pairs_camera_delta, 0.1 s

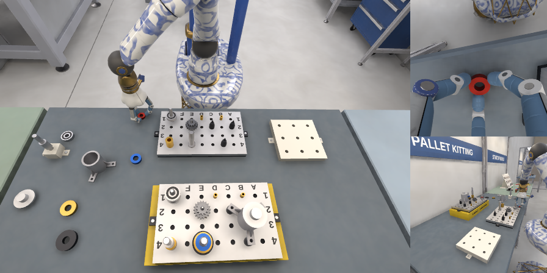R -265 -91 808, -4 52 85, 77 56 -30, 28, tips 0 -21 146, 20 11 146, -19 11 146. Base. Camera 1525, 5 -53 -85

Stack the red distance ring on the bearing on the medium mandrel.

position x=+0 y=+0 z=+0 grip=-18 thumb thumb_x=+0 thumb_y=+17 thumb_z=-8 index index_x=-21 index_y=-11 index_z=-12 middle middle_x=+19 middle_y=-10 middle_z=-11
